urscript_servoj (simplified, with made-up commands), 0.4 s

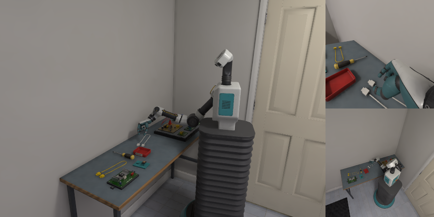R joints 34 -4 74 34 -68 -3, 625 -60 88, -3 56 -83, 97 22 11, 16, tips 15 25 125, 15 68 126, 6 43 74, -10 40 66, -21 39 59. Torso joints 375. Base. Camera 68 1635 888, 21 -93 -31, -97 -22 1
servoj([0.5983, -0.0629, 1.2944, 0.6015, -1.1925, -0.0597])
rq_move(212)
set_thumb([0.015, 0.025, 0.125])
set_index([0.015, 0.068, 0.126])
set_middle([0.006, 0.043, 0.074])
set_ring([-0.010, 0.040, 0.066])
set_little([-0.021, 0.039, 0.059])
set_torso([0.375])
set_base([0.000, 0.000, 0.0000])

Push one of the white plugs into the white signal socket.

servoj([0.6141, -0.0623, 1.1516, 0.6304, -1.0361, 0.1245])
set_index([0.015, 0.069, 0.126])
set_little([-0.021, 0.040, 0.059])
